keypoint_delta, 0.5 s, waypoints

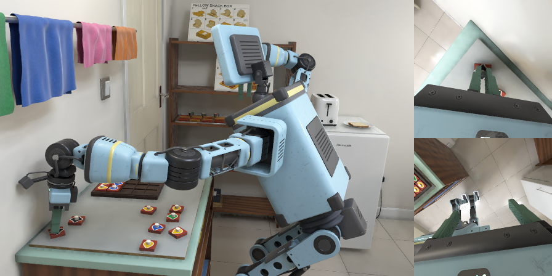R 195 259 1730, 0 100 0, 43 0 90, 110. L -396 500 857, -16 98 -7, -41 -1 91, 10. Base. Camera 1392, 1 27 96, 100 -3 0

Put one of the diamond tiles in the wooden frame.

R499500499 L517460539506499497494499514 B500500500
